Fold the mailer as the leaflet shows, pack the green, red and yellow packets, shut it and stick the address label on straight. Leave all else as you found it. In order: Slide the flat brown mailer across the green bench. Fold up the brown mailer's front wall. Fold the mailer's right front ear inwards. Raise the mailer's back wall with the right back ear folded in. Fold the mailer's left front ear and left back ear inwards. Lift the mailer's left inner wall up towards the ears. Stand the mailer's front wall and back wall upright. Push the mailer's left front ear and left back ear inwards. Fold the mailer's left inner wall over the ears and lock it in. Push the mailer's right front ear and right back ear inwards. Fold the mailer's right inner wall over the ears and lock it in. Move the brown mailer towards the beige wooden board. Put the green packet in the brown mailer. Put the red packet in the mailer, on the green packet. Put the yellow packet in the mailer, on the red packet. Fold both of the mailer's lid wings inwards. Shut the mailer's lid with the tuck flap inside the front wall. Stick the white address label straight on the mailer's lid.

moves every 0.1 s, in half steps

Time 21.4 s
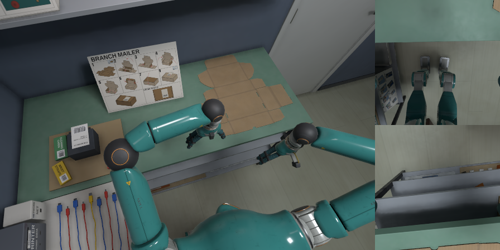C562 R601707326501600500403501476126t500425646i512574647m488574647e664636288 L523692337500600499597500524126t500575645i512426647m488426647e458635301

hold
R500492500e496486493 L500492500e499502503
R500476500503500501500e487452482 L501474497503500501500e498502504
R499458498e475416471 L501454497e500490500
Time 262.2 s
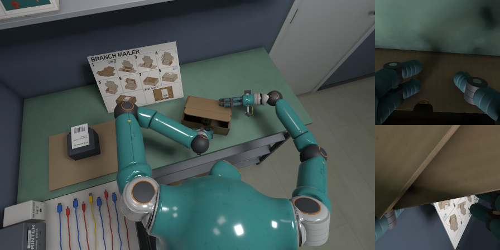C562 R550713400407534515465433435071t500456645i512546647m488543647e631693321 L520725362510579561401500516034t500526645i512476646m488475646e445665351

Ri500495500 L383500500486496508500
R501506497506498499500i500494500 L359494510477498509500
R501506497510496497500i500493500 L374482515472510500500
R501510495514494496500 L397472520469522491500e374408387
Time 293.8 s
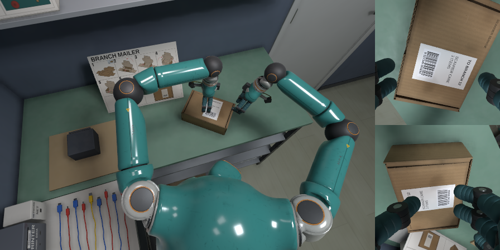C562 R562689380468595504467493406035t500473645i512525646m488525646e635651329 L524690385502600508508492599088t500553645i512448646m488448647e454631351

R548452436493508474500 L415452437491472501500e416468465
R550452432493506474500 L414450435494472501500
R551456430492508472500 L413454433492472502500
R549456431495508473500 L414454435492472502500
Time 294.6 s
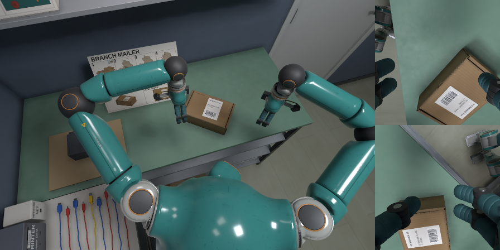C562 R580673356500600500457500410035t500473645i512525646m488525646e642634320 L495673362500600501475499597088t500553645i512448646m488448647e426622334

hold
hold
hold
R497500499 L497500499
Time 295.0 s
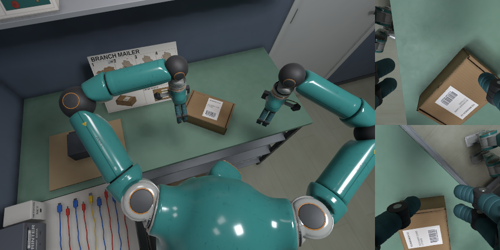C562 R580673356500600500457499410035t500473645i512525646m488525646e642634320 L495673362500600501475499597088t500553645i512448646m488448647e426621334

R497500499
hold
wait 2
R500502500
hold
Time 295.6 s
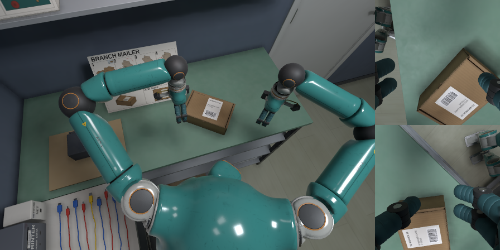C562 R579673356500600499457499410035t500473645i512525646m488525646e642634320 L495673362500600501475499597088t500553645i512448646m488448647e426621334

hold
hold
hold
hold
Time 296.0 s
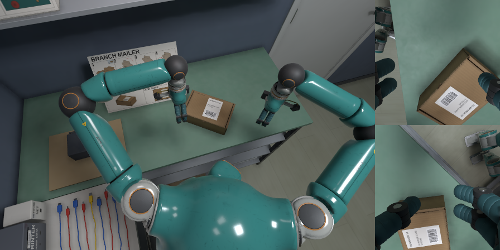C562 R579673356500600499457499410035t500473645i512525646m488525646e642634320 L495673362500600501475499597088t500553645i512448646m488448647e426621334

hold
hold
hold
hold
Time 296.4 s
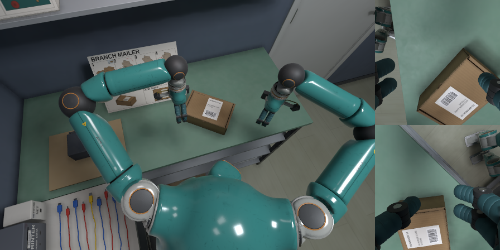C562 R579673356500600499457499410035t500473645i512525646m488525646e642634320 L495673362500600501475499597088t500553645i512448646m488448647e426621334

done
